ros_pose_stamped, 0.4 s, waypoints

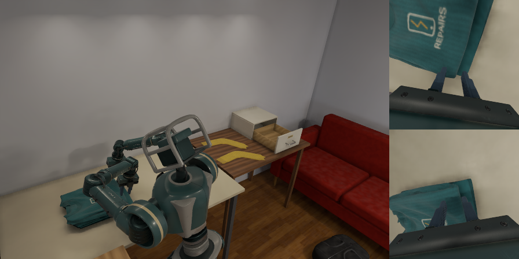R 631 -165 901, 18 13 -97, -44 -88 -20, 36. L 454 -77 899, 18 13 -98, -42 -89 -19, 36. Base. Camera -463 753 1944, 44 -77 -46, -85 -52 5
right_pose: {position: {x: 0.6310, y: -0.1647, z: 0.9006}, orientation: {x: -0.966, y: 0.232, z: -0.074, w: 0.084}}
right_gripper: {position: 0.0363}
left_pose: {position: {x: 0.4536, y: -0.0773, z: 0.8991}, orientation: {x: -0.969, y: 0.223, z: -0.074, w: 0.082}}
left_gripper: {position: 0.0359}
base: {forward: 0.0000, left: 0.0000, turn_left: 0.000}

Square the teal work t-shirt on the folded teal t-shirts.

right_pose: {position: {x: 0.6329, y: -0.1575, z: 0.8478}, orientation: {x: -0.972, y: 0.226, z: -0.058, w: 0.029}}
left_pose: {position: {x: 0.4579, y: -0.0691, z: 0.8473}, orientation: {x: -0.973, y: 0.221, z: -0.064, w: 0.022}}
base: {forward: 0.0001, left: 0.0001, turn_left: 0.000}
